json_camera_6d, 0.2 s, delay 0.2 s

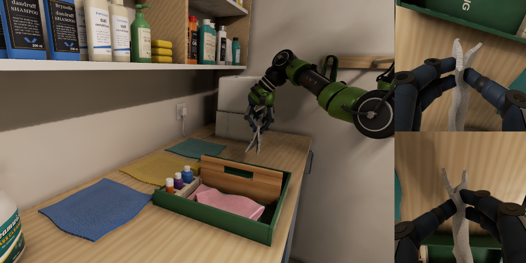R 272 -52 997, -2 96 27, 95 10 -29, 2, tips 0 -11 143, 12 6 146, -12 11 145. L 220 -10 844, -2 96 27, -95 -11 29, 4, tips 0 11 143, 12 -12 146, -12 -9 146. Base. Camera 386, 2 -96 -27
{"right": {"position": [0.272, -0.052, 0.997], "rotation": [0.310, -0.256, 0.916, 0.951, 0.102, -0.293], "gripper": 0.002, "thumb": [0.000, -0.011, 0.143], "index": [0.012, 0.006, 0.146], "middle": [-0.012, 0.011, 0.145]}, "left": {"position": [0.220, -0.010, 0.844], "rotation": [-0.308, 0.251, -0.918, -0.951, -0.106, 0.290], "gripper": 0.004, "thumb": [0.000, 0.011, 0.143], "index": [0.012, -0.012, 0.146], "middle": [-0.012, -0.009, 0.146]}, "base": [0.000, 0.000, 0.000]}

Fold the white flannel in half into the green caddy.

{"right": {"position": [0.245, -0.060, 0.959], "rotation": [0.218, -0.261, 0.940, 0.976, 0.084, -0.202], "gripper": 0.000, "thumb": [0.000, -0.002, 0.140], "index": [0.012, -0.003, 0.142], "middle": [-0.012, 0.006, 0.143]}, "left": {"position": [0.209, -0.016, 0.802], "rotation": [-0.216, 0.269, -0.939, -0.976, -0.082, 0.201], "gripper": 0.000, "thumb": [0.000, 0.003, 0.140], "index": [0.012, -0.004, 0.143], "middle": [-0.012, -0.001, 0.142]}, "base": [0.000, 0.000, 0.000]}
